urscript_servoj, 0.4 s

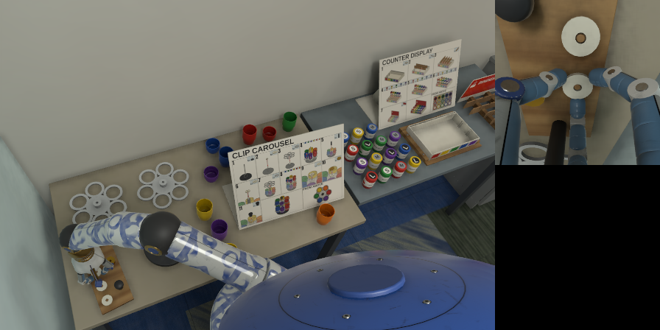R joints -30 63 3 69 -4 48 -17, 555 308 24, 0 0 -100, 63 78 0, 28, tips 0 -21 147, 19 11 147, -20 12 147. Torso joints 582. Base. Camera -48 326 1298, 39 -43 -82, -67 -74 7
servoj([-0.5286, 1.0974, 0.0524, 1.2023, -0.0644, 0.8400, -0.3001])
rq_move(204)
set_thumb([0.000, -0.021, 0.147])
set_index([0.019, 0.011, 0.147])
set_middle([-0.020, 0.012, 0.147])
set_torso([0.582])
set_base([0.000, 0.000, 0.0000])

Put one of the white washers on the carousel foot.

servoj([-0.5263, 1.0642, 0.0539, 1.2221, -0.0642, 0.8536, -0.3009])
rq_move(233)
set_thumb([0.000, -0.015, 0.144])
set_index([0.014, 0.007, 0.144])
set_middle([-0.013, 0.007, 0.143])
